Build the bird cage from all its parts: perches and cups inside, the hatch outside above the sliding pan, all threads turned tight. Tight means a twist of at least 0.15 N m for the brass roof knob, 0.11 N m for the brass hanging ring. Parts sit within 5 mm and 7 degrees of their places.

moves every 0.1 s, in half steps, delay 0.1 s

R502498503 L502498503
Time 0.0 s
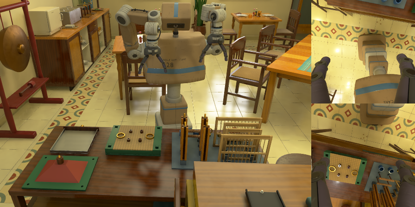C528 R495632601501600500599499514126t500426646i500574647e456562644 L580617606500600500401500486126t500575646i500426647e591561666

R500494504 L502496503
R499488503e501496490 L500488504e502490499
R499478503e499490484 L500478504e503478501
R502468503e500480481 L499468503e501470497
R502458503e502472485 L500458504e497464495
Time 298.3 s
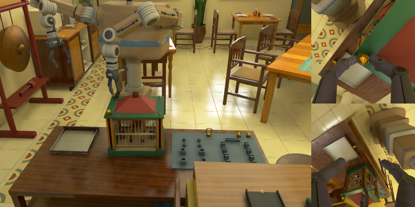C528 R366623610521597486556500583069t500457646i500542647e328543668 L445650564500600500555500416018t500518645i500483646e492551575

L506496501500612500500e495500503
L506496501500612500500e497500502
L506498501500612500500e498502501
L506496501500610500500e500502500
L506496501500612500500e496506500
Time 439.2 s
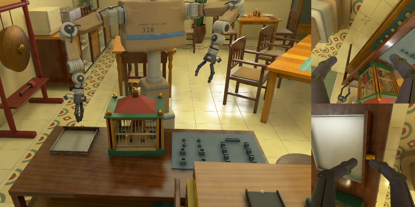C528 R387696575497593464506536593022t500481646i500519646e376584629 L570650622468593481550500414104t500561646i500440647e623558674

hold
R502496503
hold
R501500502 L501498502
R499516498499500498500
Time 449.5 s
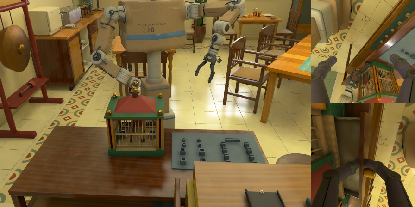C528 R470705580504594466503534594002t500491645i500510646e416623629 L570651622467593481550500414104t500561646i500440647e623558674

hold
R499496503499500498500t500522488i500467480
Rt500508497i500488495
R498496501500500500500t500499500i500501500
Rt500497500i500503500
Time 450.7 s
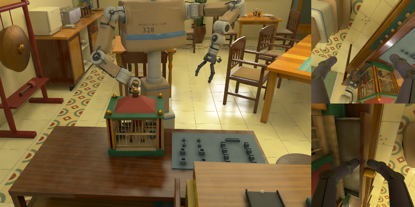C528 R470705580504594466503534594015t500484646i500516647e416623629 L570651622467593481550500414104t500561646i500440647e623558674

Rt500499500
hold
R498494504t500504500i500495500
R500474514497500499500
R504456528492500503500t500504500i500495500
R518464548481502507500t500499500i500495500
R531486561472502508500t500498500i500495500
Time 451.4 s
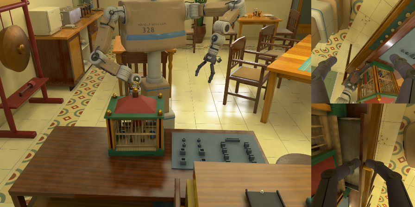C528 R470699584503592462503538592007t500487646i500511647e414624631 L570651622467593481550500414104t500561646i500440647e623558674

R527520554478502507500i500495500
R513540532489502505500t500501500i500498499
R503534505t500510497i500488494
R498516489t500504500i500497500
R497504481t500503501
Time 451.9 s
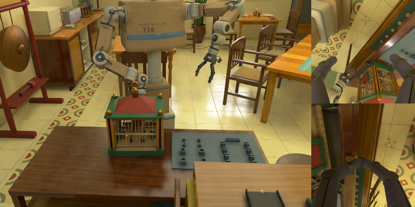C528 R475705592498586450502550586000t500490645i500503645e417624630 L571651622467593481550500414104t500561646i500440647e623558674

R497500476t500503501
R497498469t500505500
R498496463t500502499i500497499
R500496469t500504498i500493497
R498498475
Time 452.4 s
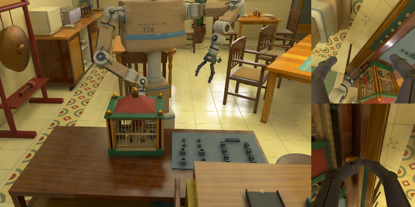C528 R475706584498587450502550587000t500492646i500505647e419623628 L570651622467593481550500414104t500561646i500440647e623558674

R498498482
R497496488
R497496495
hold
Rt500503499i500495498
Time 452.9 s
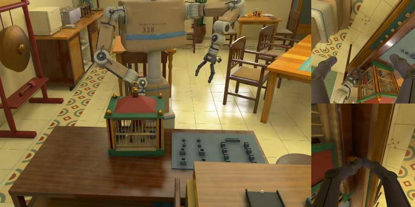C528 R475705580498587450502550587000t500492646i500505647e420622627 L570651623467593481550500414104t500561646i500440647e623558674

hold
R499496506t500502499
R497488525t500496499i500502499
R490480549t500486500i500515500
R478470563t500481500i500523500
R465462565t500484500i500521500
R452458559
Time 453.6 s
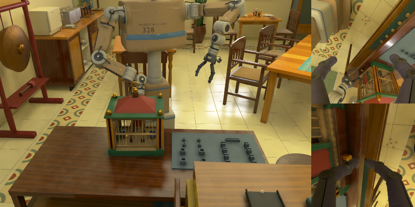C528 R473702589498587450502550587020t500479646i500516647e414623630 L570651622467593481550500414104t500561646i500440647e623558674

R441458553
R438460548i500501500
R442462543
R451468538t500501500
R466476528
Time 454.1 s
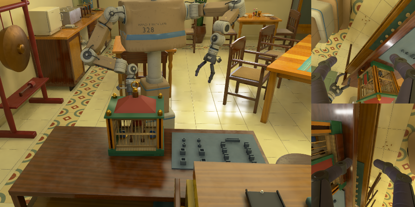C528 R458691602499587450502550587041t500471646i500528646e397622639 L570651622467593481550500414104t500561646i500440647e623558674

R480486517
hold
hold
hold
hold
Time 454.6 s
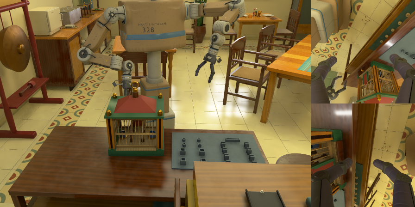C528 R454688606498587450502550587040t500472646i500528646e392622643 L570651622467593481550500414104t500561646i500440647e623558674

hold
hold
R500500504
hold
hold
hold
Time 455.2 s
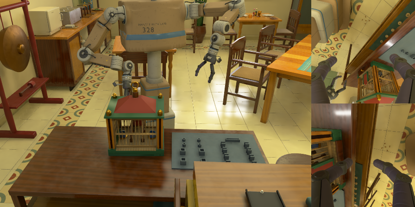C528 R454688606498587450502550587040t500472646i500528646e393622643 L570651622467593481550500414104t500561646i500440647e623558674

hold
hold
hold
hold
hold
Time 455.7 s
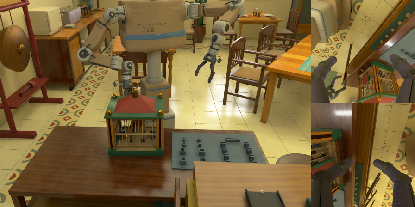C528 R454688606498587450502550587040t500472646i500528646e393622643 L570651622467593481550500414104t500561646i500440647e623558674

hold
